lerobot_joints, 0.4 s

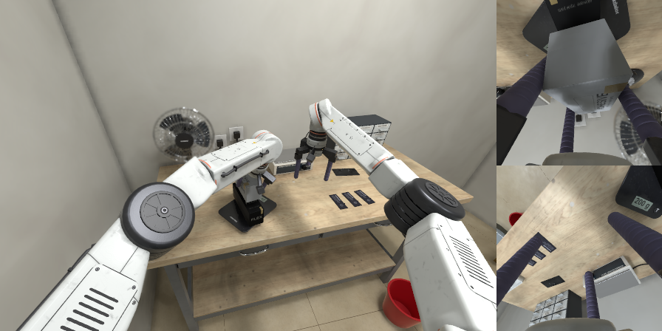R joints 86 41 112 54 29 129 135, 759 -424 191, 0 0 -100, -16 99 0, 116. L joints 103 -22 57 33 -54 -80 87, 789 -186 162, 45 7 -89, -15 99 0, 91. Torso joints 790. Camera 145 -24 687, 81 -19 -56, -23 -97 0
{"right_j1.pos": 85.5, "right_j2.pos": 40.8, "right_j3.pos": 112.3, "right_j4.pos": 53.6, "right_j5.pos": 29.1, "right_j6.pos": 129.0, "right_j7.pos": 135.1, "right_grip.pos": 100, "left_j1.pos": 102.5, "left_j2.pos": -22.3, "left_j3.pos": 57.4, "left_j4.pos": 32.9, "left_j5.pos": -53.8, "left_j6.pos": -79.8, "left_j7.pos": 87.0, "left_grip.pos": 79, "t1.pos": 790.3}

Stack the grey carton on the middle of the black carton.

{"right_j1.pos": 85.5, "right_j2.pos": 40.7, "right_j3.pos": 112.3, "right_j4.pos": 53.4, "right_j5.pos": 29.1, "right_j6.pos": 128.9, "right_j7.pos": 135.1, "right_grip.pos": 100, "left_j1.pos": 102.8, "left_j2.pos": -21.9, "left_j3.pos": 57.1, "left_j4.pos": 34.1, "left_j5.pos": -54.0, "left_j6.pos": -79.2, "left_j7.pos": 87.5, "left_grip.pos": 77, "t1.pos": 790.3}
